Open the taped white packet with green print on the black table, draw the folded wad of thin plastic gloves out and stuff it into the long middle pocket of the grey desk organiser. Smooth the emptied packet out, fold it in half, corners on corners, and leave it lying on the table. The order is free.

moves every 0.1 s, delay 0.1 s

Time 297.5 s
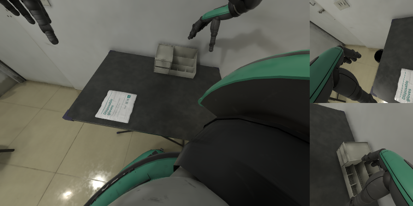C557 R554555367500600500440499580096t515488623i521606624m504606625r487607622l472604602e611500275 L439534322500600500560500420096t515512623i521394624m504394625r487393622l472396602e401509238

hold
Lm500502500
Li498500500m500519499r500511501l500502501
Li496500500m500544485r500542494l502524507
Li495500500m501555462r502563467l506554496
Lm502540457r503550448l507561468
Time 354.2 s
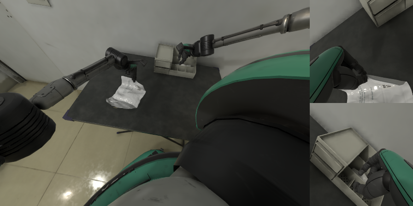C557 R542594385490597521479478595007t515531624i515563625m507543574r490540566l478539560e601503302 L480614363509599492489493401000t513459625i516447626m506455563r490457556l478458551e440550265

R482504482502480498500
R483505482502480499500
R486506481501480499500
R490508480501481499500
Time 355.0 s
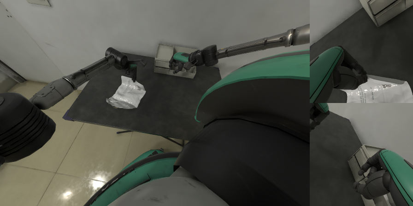C557 R533599369482597519433474570007t515531624i515563625m507543574r490540566l478539560e607509296 L480614363509599492489493401000t513459625i516447626m506455563r490457556l478458551e440550265

R503513477500483501500
R502513477501482501500 L500500500
R502514477500482501500
R502513477500483502500
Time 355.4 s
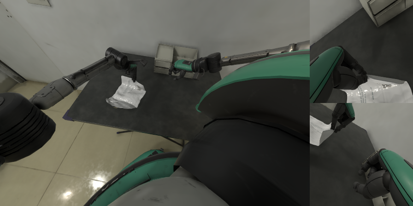C557 R534604361478596515420473554007t515531624i515563625m507543574r490540566l478539560e610514293 L480614363509599492489493401000t513459625i516447626m506455563r490457556l478458551e440550265

R503513478500483501500
R502513478501483501500e503511498
R502513478500483501500e503509498
R501508485500488501500e501506500
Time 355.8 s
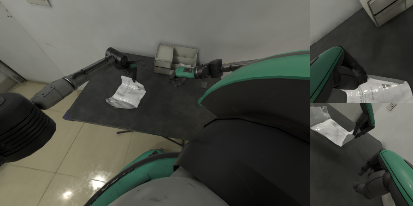C557 R535610351473596510409471530007t515531624i515563625m507543574r490540566l479539560e612519291 L480614363509599492489493401000t513459625i516447626m506455563r490457556l478458551e440550265

hold
R500500499
hold
hold
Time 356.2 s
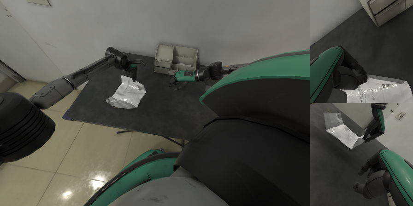C557 R535611348471596507407470523007t515531624i515563625m507543574r490540566l479539560e612519291 L480614363509599492489493401000t513459625i516447626m506455563r490457556l478458551e440550265

Rt503501500i500503501m499500501
Rt524510498i499515501m499502515r500500502
Rt544529487i502547494m497524543r499505528l500500513
Rt545546471i505567479m497575546r494542553l493518538
Rt523555459i507555476m499604511r491595533l483560538
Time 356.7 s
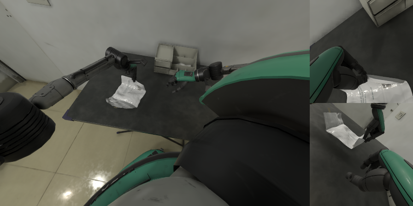C557 R535611348471596507407470524018t560557612i517609620m503570620r489547599l479540578e612519291 L480614363509599492489493401000t513459625i516447626m506455563r490457556l478458551e440550265

Rt496548460i509531479m501583483r492594504l478578512
Rt488528477i507513488r499560478l486559490
Rt494510491i505507493m501510490l497525486
Rt495503500r501506493l502508492
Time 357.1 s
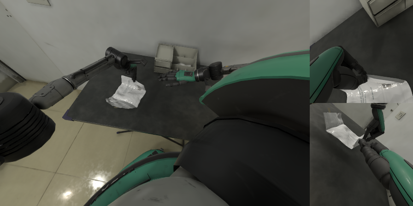C557 R535611348471596507407470524030t559602574i526642598m504652603r482641603l458617591e612519291 L480614363509599492489493401000t513459625i516447626m506455563r490457556l478458551e440550265

Rm500501499r500505494l502505494
Rt496501500r500505494l501504496e497493504
Rr500504495l500502499e494488508
Rr500504495l500501500e492486510
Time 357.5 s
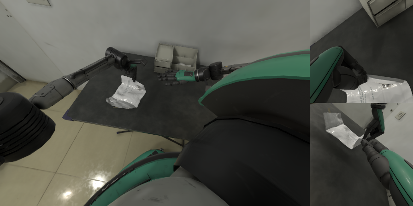C557 R535611348471596507407470524030t555604575i527643597m504654602r482644600l460623585e611517293 L480614363509599492489493401000t513459625i516447626m506455563r490457556l478458551e440550265

Rr500503497e492487510
Re492487509
Rr500502497l500500499e491487510
Rr500500499e491487509
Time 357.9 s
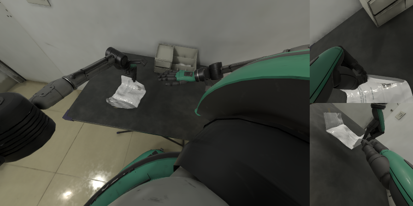C557 R535611348471595507408470524030t555604574i527643597m504654602r482646596l460623585e608512297 L480614363509599492489493401000t513459625i516447626m506455563r490457556l478458551e440550265

R500499501r500499501l500500499e490488510
Rl500500501e489488510
Rl500500501e488488511
Re487487511
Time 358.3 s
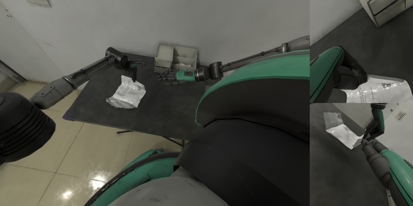C557 R535611348471595507408470524030t555604574i527643597m504653602r482645597l460623585e603507301 L480614363509599492489493401000t513459625i516447626m506455563r490457556l478458551e440550265

R496501495e489490509
R484508482501501501500e499504503
R472514470501501503500
R466517463501501504500
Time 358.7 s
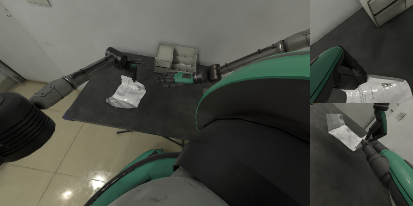C557 R531613344470595508408469525030t555604574i527643597m504653602r482645597l460623586e601505303 L480614363509599492489493401000t513459625i516447626m506455563r490457556l478458551e440550265

R466517462501501504500
R465517462501501504500
R464515468501501504500
R461512485501501503500
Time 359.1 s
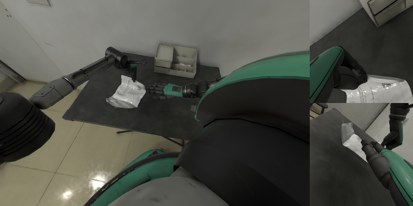C557 R515620328464593510411463526030t555604574i527643597m504653602r482645597l460623586e607522302 L480613363509599492489493401000t513459625i516447626m506455563r490457556l478458551e440550265

R458509501501501503500
R456507510501501503500
R457506512
R457506512502501502500
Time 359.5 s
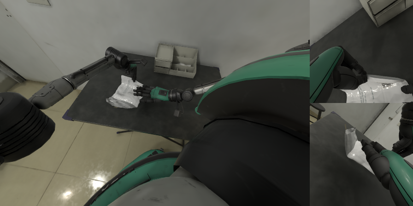C557 R498624330461592511413460527030t555604574i527643597m504653602r482645597l460623586e603536309 L480614363509599492489493401000t513459625i516447626m506455563r490457556l478458551e440550265

R457506511502502503500
R457506512
R462508511501502502500
R476512507
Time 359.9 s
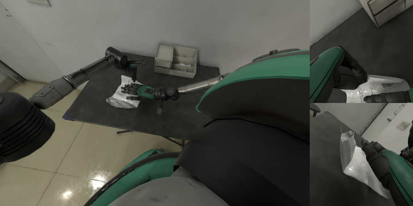C557 R483626334459590513414457528030t555604574i527643597m504653602r482645597l460623586e596546314 L480613363509599492489493401000t513459625i516447626m506455563r490457556l478458551e440550265

R490516503501502501500
R498517502501502501500
R499517502501502501500
R498517502501502501500
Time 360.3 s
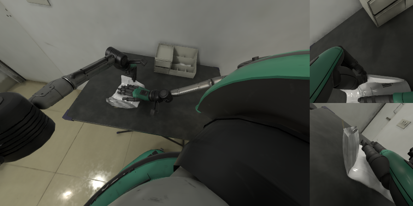C557 R478632336458590515416455530030t555604574i527643597m504653602r482645597l460623586e590553317 L480613363509599492489493401000t513459625i516447626m506455563r490457556l478458551e440550265

R497517501
R499516500
R500513499
hold
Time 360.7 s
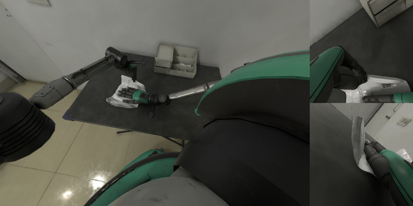C557 R477639336458589516416455531030t555604574i527643597m504653602r482645597l460623586e588558316 L480614363509599492489493401000t513459625i516447626m506455563r490457556l478458551e440550265

R500502499
hold
hold
hold
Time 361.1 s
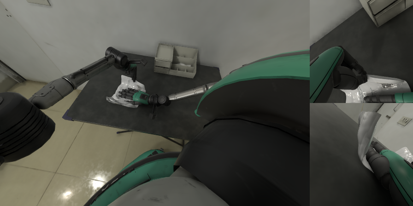C557 R477640336457589516416455531030t555604574i527643597m504654602r482645597l460623586e587560316 L480614363509599492489493401000t513459625i516447626m506455563r490457556l478458551e440550265

hold
hold
hold
R496497490
R493495480
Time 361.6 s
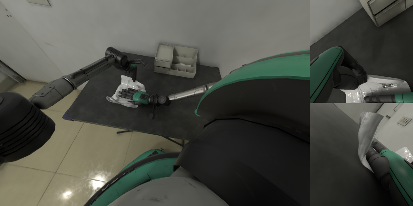C557 R477640336458589516416455531030t555604574i527643597m504654602r482645597l460623586e587560316 L480614363509599492489493401000t513459625i516447626m506455563r490457556l478458551e440550265

R491497472500501500500
R491501471500502500500
R492503471
R492502473500501500500
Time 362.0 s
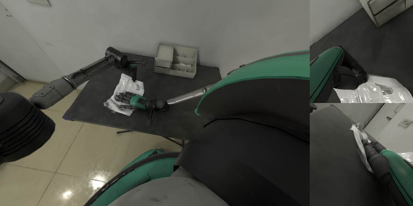C557 R474639325458589517417455532030t555604574i527643597m504654602r482645597l460623586e585562316 L480614363509599492489493401000t513459625i516447626m506455563r490457556l478458551e440550265

R493500476
R493500476
R493500476
R493500476500501500500
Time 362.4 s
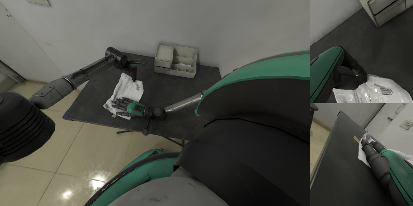C557 R471640317458589517417455533030t555604574i527643597m504654602r482645597l460623586e584564316 L480614363509599492489493401000t513459625i516447626m506455563r490457556l478458551e440550265

R492500476
R493499478
R498491485
R504483493
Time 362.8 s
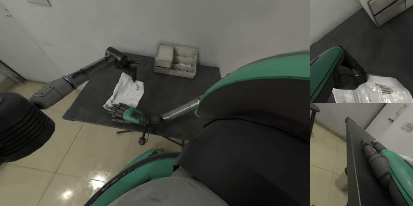C557 R468640307458589517418455534030t555604574i527643597m504654602r482645597l460623586e581568315 L480614363509599492489493401000t513459625i516447626m506455563r490457556l478458551e440550265

R507478498500499499500
R507478498
R507478499499499499500
R506480499
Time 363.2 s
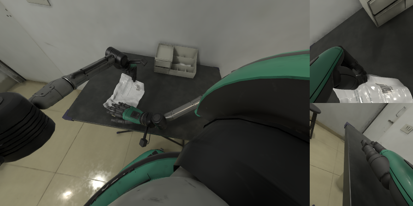C557 R471632305459589517417455533030t555604574i527643597m504654602r482645597l460623586e584564316 L480614363509599492489493401000t513459625i516447626m506455563r490457556l478458551e440550265

R504487499
hold
hold
hold
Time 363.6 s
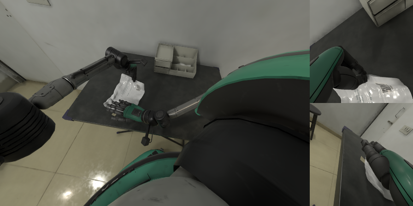C557 R472627305459590516417456533030t555604574i527643597m504654602r482645597l460623586e587560316 L480614363509599492489493401000t513459625i516447626m506455563r490457556l478458551e440550265

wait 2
R498501515500499500500
R496502531
R494503541500499500500
R494506540500499500500
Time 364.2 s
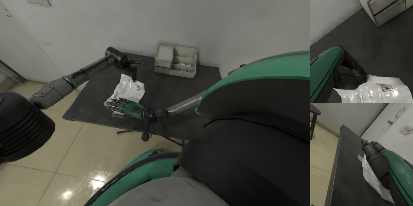C557 R471628313459590516416456532030t555604574i527643597m504654602r482645597l460623586e586558317 L480613363509599492489493401000t513459625i516447626m506455563r490457556l478458551e440550265

R494516540500499501500
R494525537501500502500
R496528522
R497523505
